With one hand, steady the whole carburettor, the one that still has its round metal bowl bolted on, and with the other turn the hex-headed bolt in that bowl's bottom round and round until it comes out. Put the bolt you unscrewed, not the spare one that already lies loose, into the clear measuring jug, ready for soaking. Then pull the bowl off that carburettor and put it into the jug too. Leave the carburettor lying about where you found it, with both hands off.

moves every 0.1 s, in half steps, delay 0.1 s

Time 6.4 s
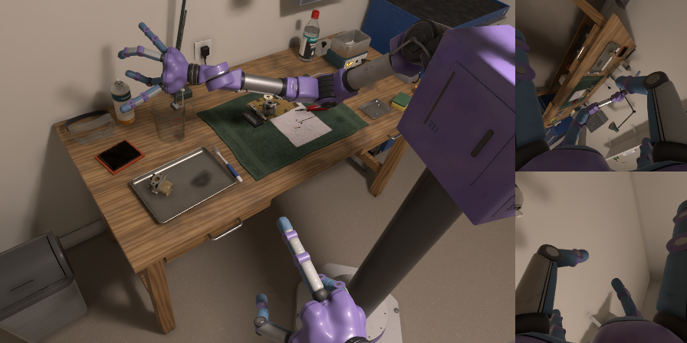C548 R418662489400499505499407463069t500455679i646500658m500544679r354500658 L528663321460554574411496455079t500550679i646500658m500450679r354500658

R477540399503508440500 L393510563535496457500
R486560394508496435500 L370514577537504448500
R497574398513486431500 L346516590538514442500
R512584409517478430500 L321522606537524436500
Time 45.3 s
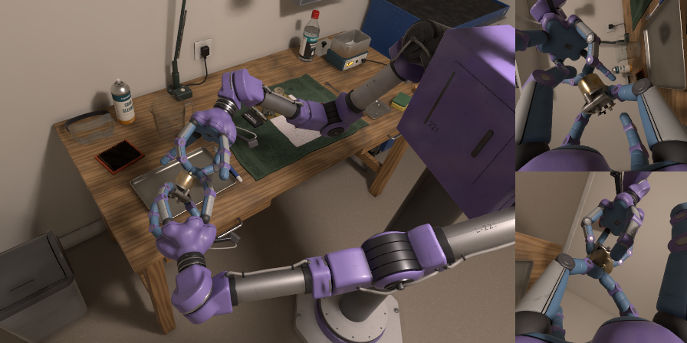C548 R473677403458542419433426496000t500490662i643500660m500509662r357500660 L468683390473501596559579516038t500526676i573500684m501469678r426500684

R503498503t500486501m500512501
R505496503497504497500
R507496503493512487500t500499500m500503500
R506498501491516477500t500503500m500499500
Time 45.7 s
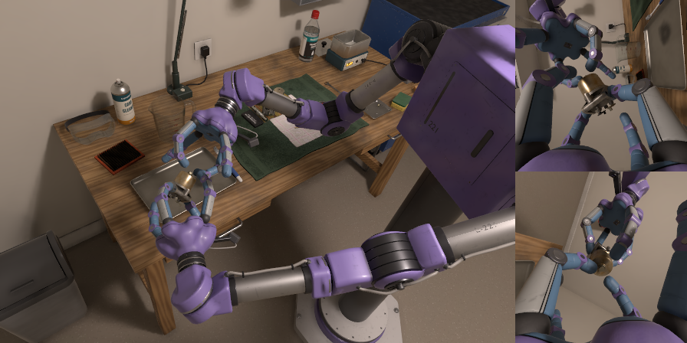C548 R473676403457542420431428499024t500477663i645500657m500521663r354500657 L468683390473500596559579516038t500526676i573500684m501469678r426500684

R508498500490518476500m500499500
R508498498491516479500t500502500
R506498499494512483500t500501500m500499500
R502500500495508489500t500501500
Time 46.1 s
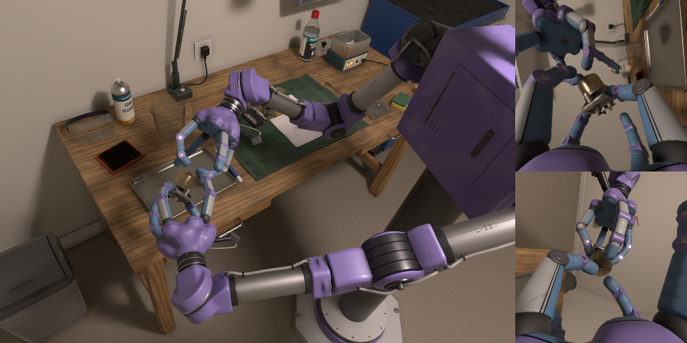C548 R475676403455543422421440513020t500480663i645500657m500520663r354500657 L468683390473500596559579516038t500526676i573500684m501469678r426500684

hold
Rt500501500m500499500
hold
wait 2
R499500496502502500500
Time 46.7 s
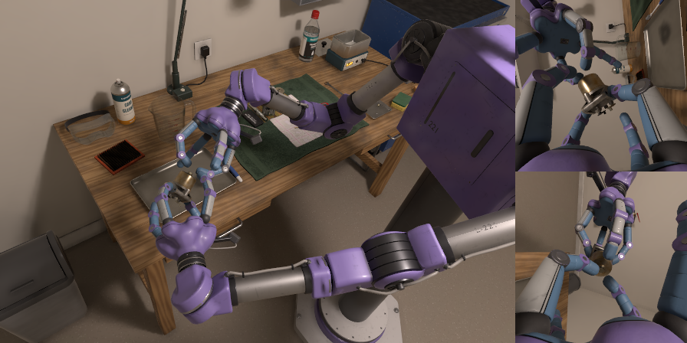C548 R475676403454544423419443516018t500481663i645500657m500519663r354500657 L468683390473501596559579516038t500526676i573500684m501469678r426500684

R498500492502506498500
R498500490
R496502493
R497504495
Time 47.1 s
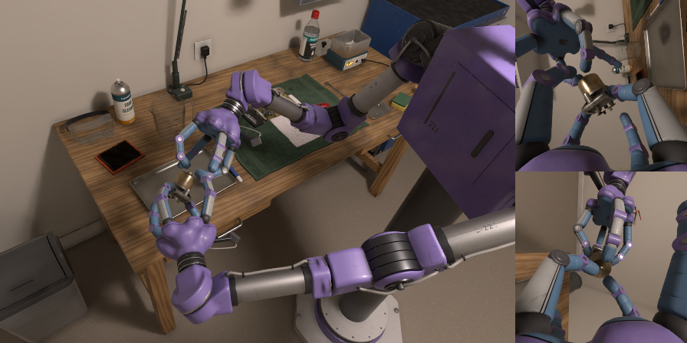C548 R474676402453545424419444517018t500481663i645500657m500519663r354500657 L468683390473501596559579516038t500526676i573500684m501469678r426500684

R500502498500502500500
hold
hold
R500500500
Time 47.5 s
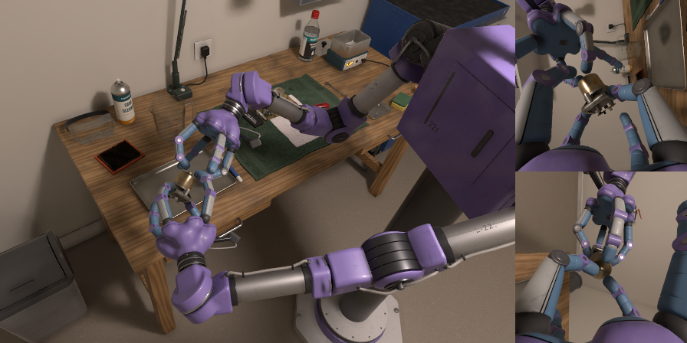C548 R474676401452545425419444518018t500481663i645500657m500519663r354500657 L468683390473500596559579516038t500526676i573500684m501469678r426500684

Rt500505500m500495500
hold
Rt500505500m500495500
Rt500505500m500495500
Rt500505500m500495500
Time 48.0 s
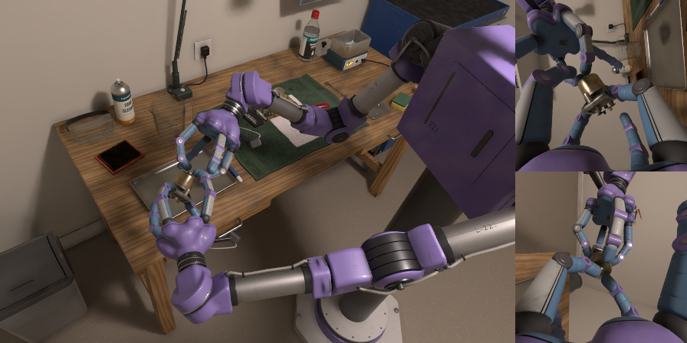C548 R474676401452545425419444518007t500487663i645500657m500513663r354500657 L468683390473500596559579516038t500526676i573500684m501469678r426500684

Rt500499500m500495500
Rt500505496i500500501m500492494r501500501
Rt500514487i497500503m500480481r506500505
Rt500522479i493500506m500471468r507500506
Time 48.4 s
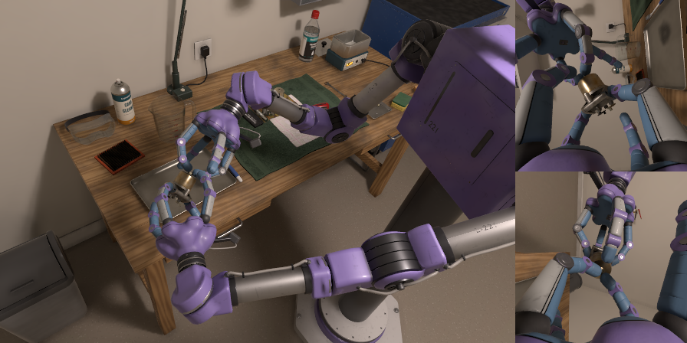C548 R474676401452545425419444518004t500487664i647500657m500511664r354500658 L468683390473501596559579516038t500526676i573500684m501469678r426500684

Rt500524477i490500508m500467464r508500506
Rt500525477i492500506m500466463r508500506
Ri496500503r508500506
Ri498500501r508500505
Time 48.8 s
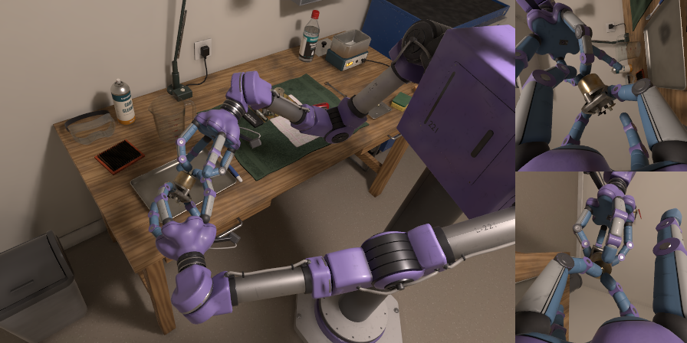C548 R474676401452545425419444518004t500488664i630500670m500512664r364500666 L468683390473501596559579516038t500526676i573500684m500469678r426500684

Rr508500505
Ri501500499r508500505
Rr508500505
Rr509500505
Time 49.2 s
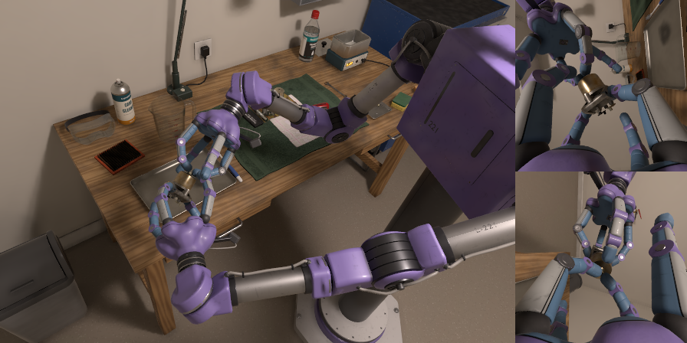C548 R474676401452545425419444518004t500488664i625500674m500512664r374500672 L468683390473501596559579516038t500526676i573500684m500469678r426500684

hold
hold
Rm500466462r503500501
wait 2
R500500498506494507500
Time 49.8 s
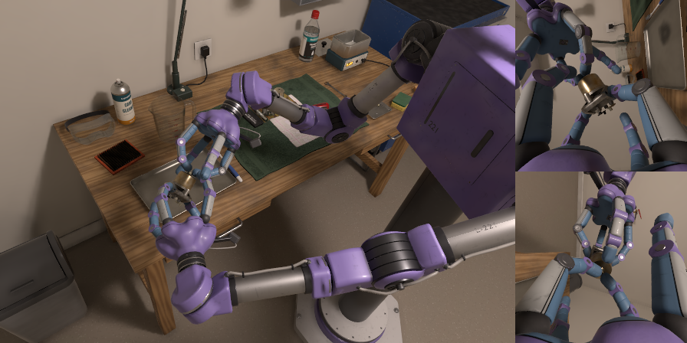C548 R474676401452545425419444518004t500488664i625500674m500512664r383500677 L468683390473501596559579516038t500526676i573500684m500469678r426500684

R500500498512488516500
R500500500514486524500
R500500500514486526500
R500500500513488522500
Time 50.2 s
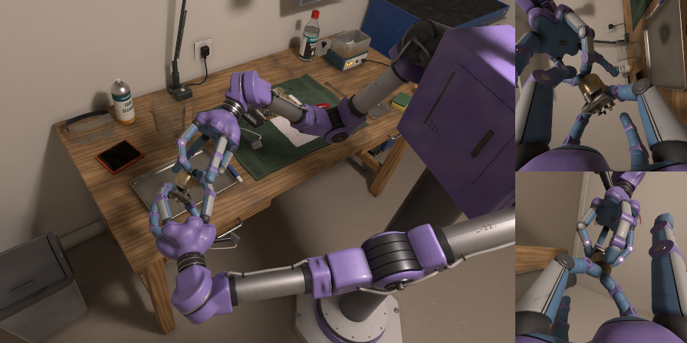C548 R474676401453545424425435508004t500489664i625500674m499512664r384500677 L468683390473501596559579516038t500526676i573500684m500469678r426500684

R500500498512490518500
R500500500509492512500
R498500500506496507500m504466462r501500500
R498502500503498503500
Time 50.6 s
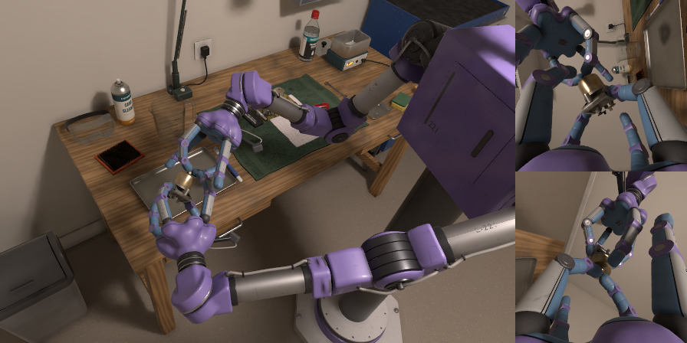C548 R475676401452545425434425496003t500489664i625500674m497512664r384500677 L468683390473501596559579516038t500526676i573500684m500469678r426500684

hold
hold
R500502500498502500500
hold
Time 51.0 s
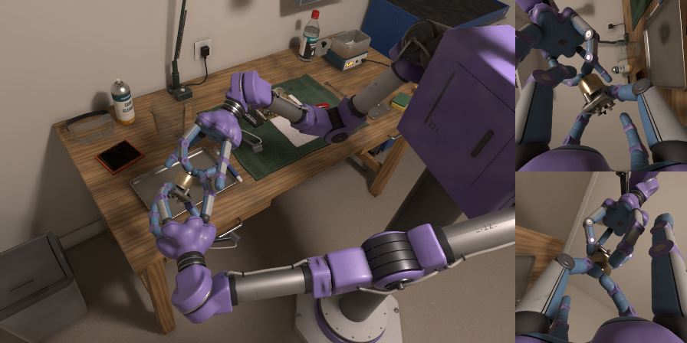C548 R474676401452545425436423494003t500489664i625500674m497512664r385500677 L468683390473501596559579516038t500526676i573500684m500469678r426500684

R502504502498502500500t499523478m505465461
R502504502498502500500
R502504502498502502500
R502504502
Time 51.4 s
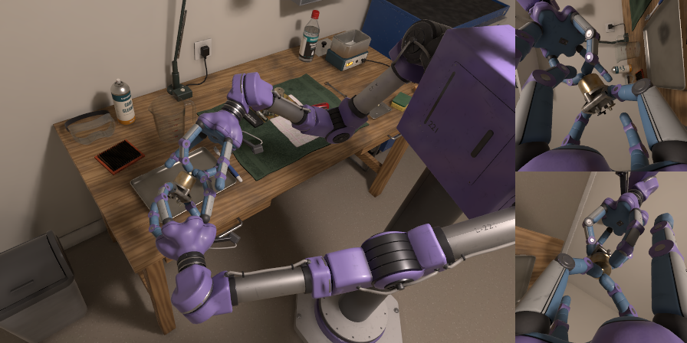C548 R475677401451544425436423496003t500489664i624500674m497512664r385500677 L468683390473501596559579516038t500526676i573500684m501469678r426500684

R502504502498500500500
Rt499523478m506465461
hold
hold
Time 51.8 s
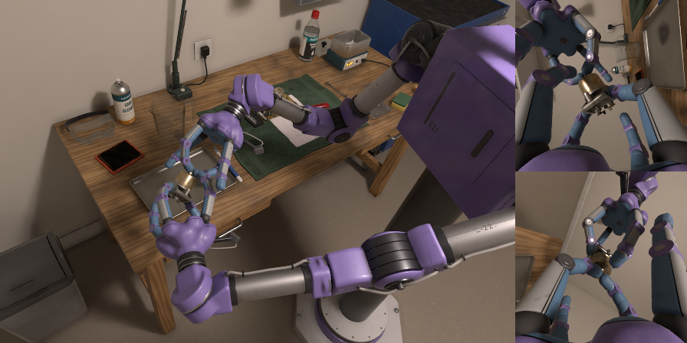C548 R475677402450542424438422497003t500490664i624500674m497512664r385500677 L468683390473501596559580515038t500526676i573500684m501469678r426500684

R502504500t499522478
R504506499498502500500t499522478m507465460
R504508499t499522478
R504510501498502500500t499522478
R504508501498502500500t499522478
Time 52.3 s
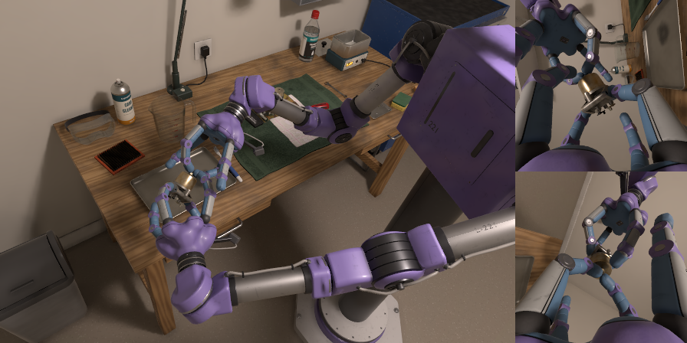C548 R475677402450542424438422498003t500490664i624500674m498512664r385500677 L468683390473501596558580515038t500526676i573500684m502469678r426500684

R504508501498502500500t499522478 Li493500498r507500498
Rt499522478
R504506499500500500500t499522478 Li493500498r507500498
Rt499522478 Li493500497r507500497
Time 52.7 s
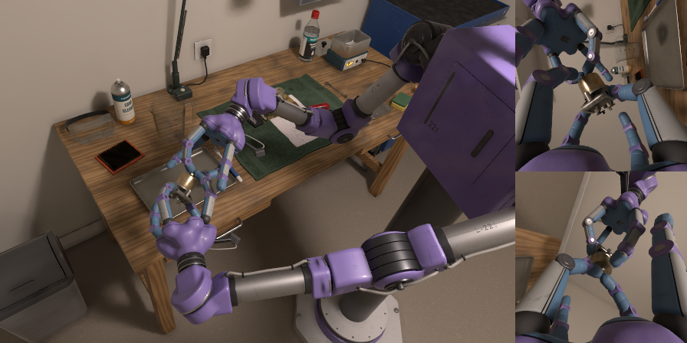C548 R476678402448540424439421500003t500490664i624500674m499512664r385500677 L468684390474502596558580515038t500526676i568500682m503469678r432500682

R502506500t499522478 Li493500497r507500497
Rt498522479 Li496500498
Rt498522479
Rt498522479
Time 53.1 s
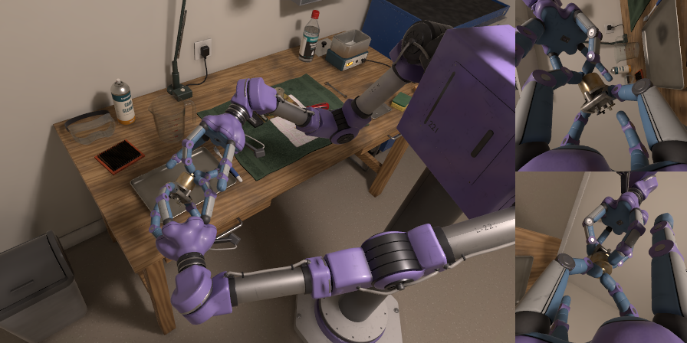C548 R476678402448540424439420500003t500490664i624500674m499512664r385500677 L468684390474502596558580514038t500526676i560500679m503469678r440500679

Rt498522479
Rt498522479
Rt500514502
Rt500515501
Rt500514498m503464458
Rt500512494m501472464
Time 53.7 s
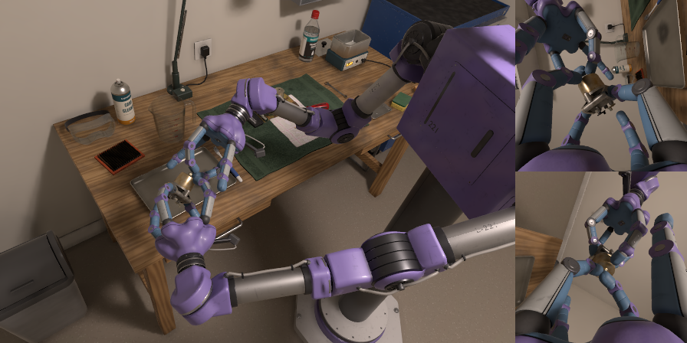C548 R476678402448540424439421499000t500493671i624500674m504499654r385500677 L468683389473501596558580515038t500526676i560500679m501469678r440500679

Rt500507496
Rt500507499m500496495
Rt500508499
Rt500508499
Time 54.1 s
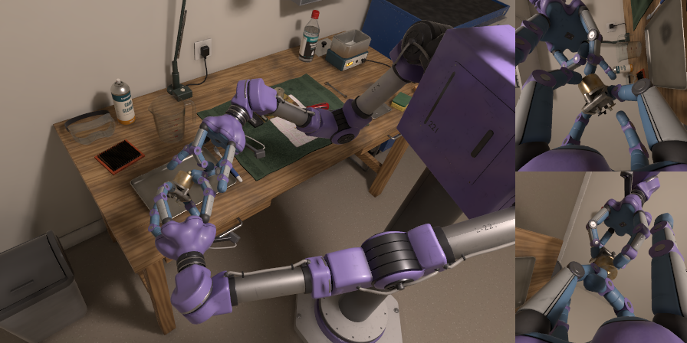C548 R476679402448540424439421499000t500503668i624500674m504478625r385500677 L468682390473500596559579516038t500526676i560500679m500468678r440500679

Rt500509497
Rt500510497
Rt500511496
Rt500511496
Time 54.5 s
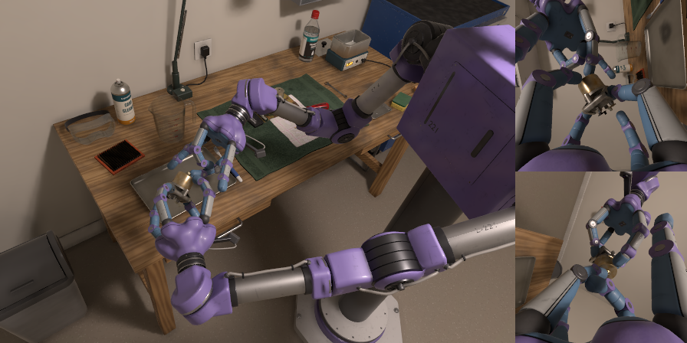C548 R476679402448540424439421500000t500504671i624500674m504481625r385500677 L468683390473500596559579517038t500526676i560500679m499468678r440500679

hold
Rt500511495
R500498500t500512495
R503494505t500512495
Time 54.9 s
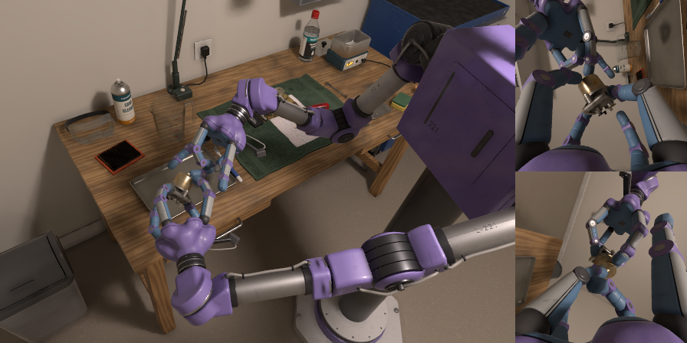C548 R476678402448540424439421500000t500503673i624500674m504483625r385500677 L468683389472500596559579517038t500526676i560500679m499468678r440500679

R506492509t500513494
R509492512t500514493
R511492514t500515493
R512490516t500516492
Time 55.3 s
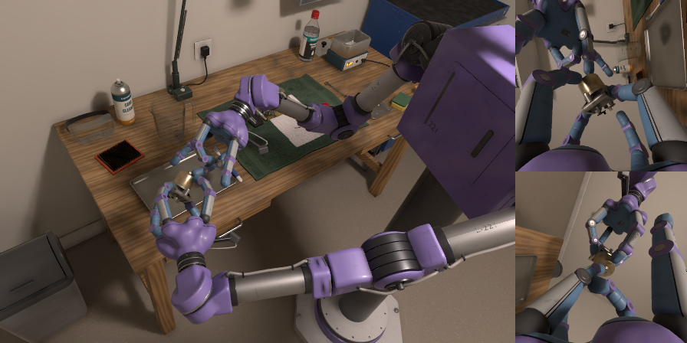C548 R478677405448540424439421500000t500497680i624500674m504485626r385500677 L468683390473500596559579516038t500526676i560500679m501469678r440500679

R509492514
R507494511
hold
hold
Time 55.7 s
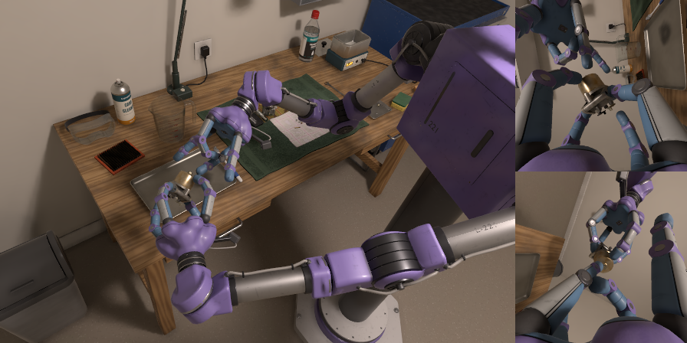C548 R480675407448540424439421500000t500492683i624500674m504486627r385500677 L468683390473500596559579516038t500526676i560500679m501469678r440500679

hold
R503496505t500508488i523500482m497525532r475500485
R509494512t500490481m499531535r469500481
R512492516t500485484m498526530r477500485
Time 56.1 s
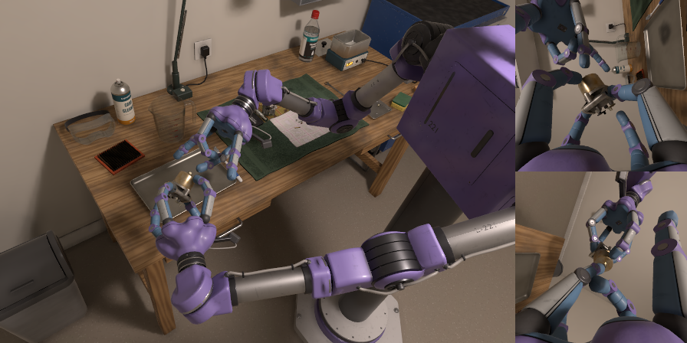C548 R480675408448540424439421500000t500499676i634500668m503493641r371500670 L468683390473500596559579516038t500526676i560500679m501469678r440500679

R512492516t500484494m497518512r490500492
R509494514t500494497i505500496
R506496509i505500496
R503496503i503500497
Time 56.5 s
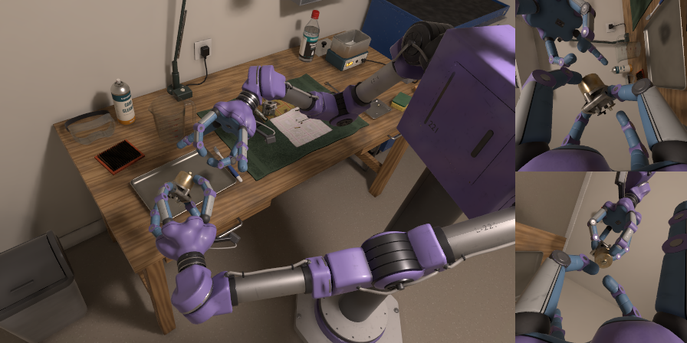C548 R482674411448540424439421500017t500481664i645500659m500518662r355500658 L468683390473501596559579516038t500526676i560500679m501469678r440500679

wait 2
Ri503500497
hold
Li522500501r478500501
hold
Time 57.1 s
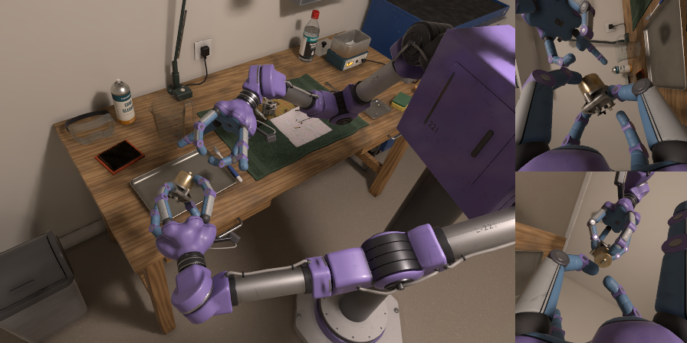C548 R483673411448540424439421500018t500481663i644500660m500519662r354500658 L468683390473501596559579516038t500526676i560500679m501469678r440500679

Li520500500r480500500
Li514500500r486500500
Li511500500r490500500
Li509500500r491500500
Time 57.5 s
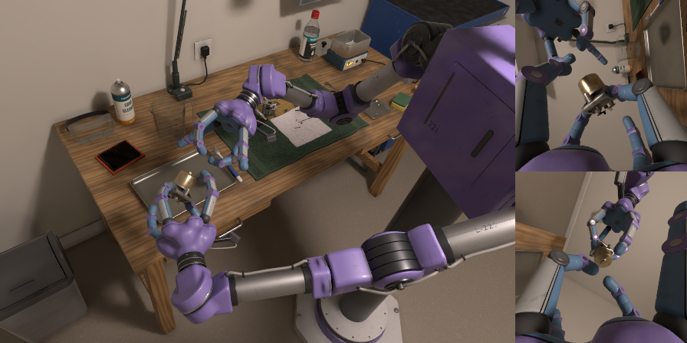C548 R483673411448540424439421500018t500481663i644500660m500519662r354500658 L468683390473501596559579516038t500526676i585500680m501469678r415500680

Li508500500r492500500
hold
hold
hold
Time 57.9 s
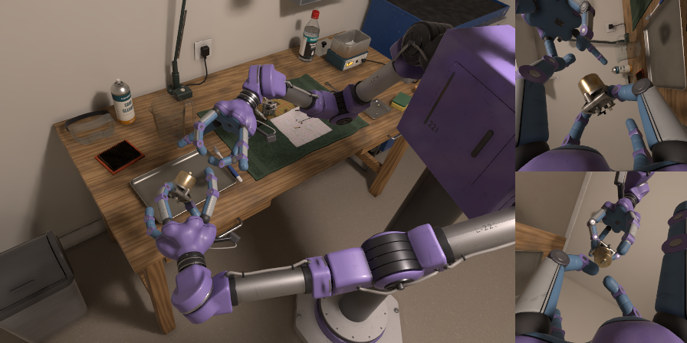C548 R483673411448540424439421500018t500481663i644500660m500519662r354500658 L468683390473501596559579516038t500526676i596500680m501469678r404500680

R494496501488506492500 L502500500503500487500
R490490500474510485500 L502500502508502473500
R485486499463516480500 L502502502513502460500
R483484498453518474500 L504502501516500451500
